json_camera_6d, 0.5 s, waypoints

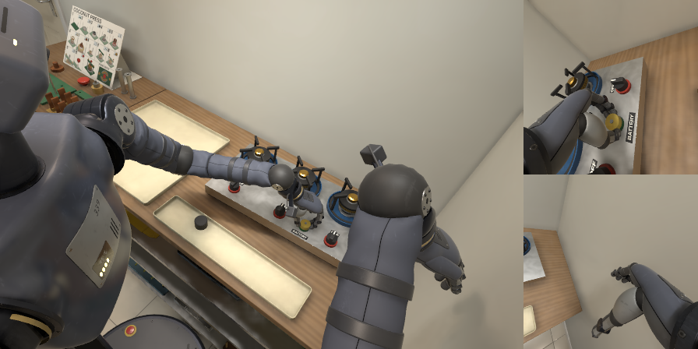R 230 153 499, -9 70 71, 99 2 11, 96, tips 15 -12 123, 21 106 124, 4 106 125, -13 107 122, -28 104 102. L 139 156 980, -9 70 70, -99 -1 -12, 25, tips 15 -26 124, 24 -66 126, 7 -67 125, -10 -42 56, -22 -41 51. Base. Camera 871, 9 -70 -71
{"right": {"position": [0.230, 0.153, 0.499], "rotation": [-0.058, -0.711, 0.700, 0.994, 0.023, 0.105], "gripper": 0.096, "thumb": [0.015, -0.012, 0.123], "index": [0.021, 0.106, 0.124], "middle": [0.004, 0.106, 0.125], "ring": [-0.013, 0.107, 0.122], "little": [-0.028, 0.104, 0.102]}, "left": {"position": [0.139, 0.156, 0.980], "rotation": [0.078, 0.711, -0.699, -0.993, -0.011, -0.122], "gripper": 0.025, "thumb": [0.015, -0.026, 0.124], "index": [0.024, -0.066, 0.126], "middle": [0.007, -0.067, 0.125], "ring": [-0.010, -0.042, 0.056], "little": [-0.022, -0.041, 0.051]}, "base": [0.000, 0.000, 0.000]}

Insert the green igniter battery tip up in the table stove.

{"right": {"position": [0.230, 0.153, 0.499], "rotation": [-0.058, -0.711, 0.700, 0.994, 0.023, 0.105], "gripper": 0.096, "thumb": [0.015, -0.012, 0.123], "index": [0.021, 0.106, 0.124], "middle": [0.004, 0.106, 0.125], "ring": [-0.013, 0.107, 0.122], "little": [-0.028, 0.104, 0.102]}, "left": {"position": [0.139, 0.159, 0.983], "rotation": [0.076, 0.710, -0.700, -0.993, -0.011, -0.119], "gripper": 0.011, "thumb": [0.016, -0.040, 0.121], "index": [0.023, -0.057, 0.123], "middle": [0.007, -0.061, 0.123], "ring": [-0.010, -0.042, 0.056], "little": [-0.021, -0.040, 0.052]}, "base": [0.000, 0.000, 0.000]}
